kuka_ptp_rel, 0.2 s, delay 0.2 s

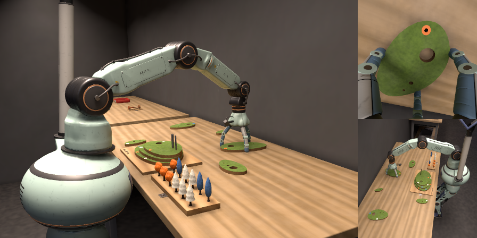R joints -13 61 56 -1 58 -67, 639 147 2, 0 0 -100, 17 99 0, 138, tips 0 -79 147, 66 39 147, -65 39 147. Torso joints 305. Base. Camera -152 -1023 397, 39 90 -19, 92 -40 -4

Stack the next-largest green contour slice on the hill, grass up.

PTP_REL {A1 -0.06, A2 -3.16, A3 1.60, A4 0.09, A5 1.58, A6 0.50}
GRIP(123.1)
